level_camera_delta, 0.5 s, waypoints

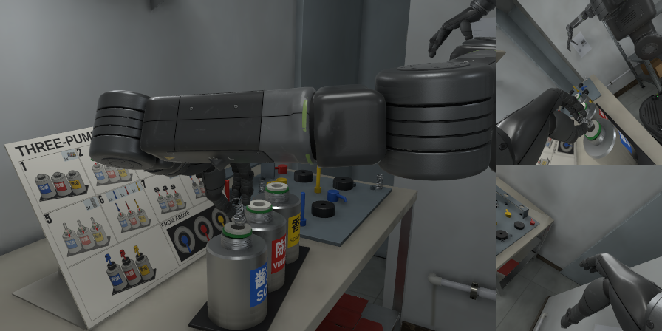R 623 50 1443, 0 100 0, -83 0 56, 96, tips 15 -12 123, 21 106 124, 4 106 125, -13 107 122, -28 104 102. L -20 230 620, 23 91 36, -50 42 -76, 11, tips 15 -34 124, 25 -60 126, 7 -59 125, -10 -43 56, -22 -42 51. Base. Camera 421, 0 27 96, 100 0 0

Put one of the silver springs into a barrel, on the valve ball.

R500500500t500500500 L498505498500500500489t501491498i498505498m500504498r500501500l501501501 B500500500
